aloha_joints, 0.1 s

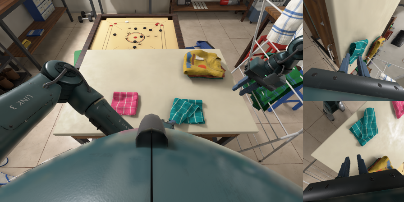R joints 67 74 -75 102 -83 70 -128, 441 -336 940, 9 32 -94, 45 83 33, 22. L joints 71 3 -130 113 -3 -80 37, 338 -83 835, 70 -42 -57, 59 -10 80, 24. Torso joints 435. Base. Head 0 55. Camera 101 0 1352, 57 0 -82, 0 -100 0
[1.231, 0.045, -2.263, 1.980, -0.059, -1.397, 0.639, 0.21, 1.163, 1.289, -1.317, 1.774, -1.451, 1.229, -2.236, 0.20, 0.435, 0.000, 0.000, 0.000, 0.001, 0.961]

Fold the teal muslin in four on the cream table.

[1.232, 0.059, -2.269, 1.985, -0.080, -1.391, 0.497, 0.21, 1.163, 1.289, -1.317, 1.774, -1.451, 1.228, -2.235, 0.20, 0.436, 0.000, 0.000, 0.000, 0.000, 0.960]
